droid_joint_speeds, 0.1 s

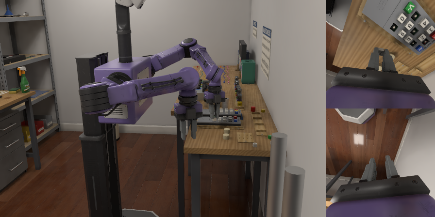R joints 153 80 36 131 67 111 -102, 374 -308 142, 0 0 -100, 92 38 0, 28. L joints 116 40 62 114 -51 -86 27, 446 127 80, 0 0 -100, 90 43 0, 15. Torso joints 674. Base. Camera 524 -1441 589, -20 94 -29, 98 20 -3

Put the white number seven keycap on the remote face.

[0.01, 0.00, 0.00, 0.00, 0.00, 0.01, 0.00, 0.70, 0.36, 0.33, -0.45, -0.03, 0.14, 0.08, 1.26, 1.00, -0.002, 0.000, 0.000, 0.00]
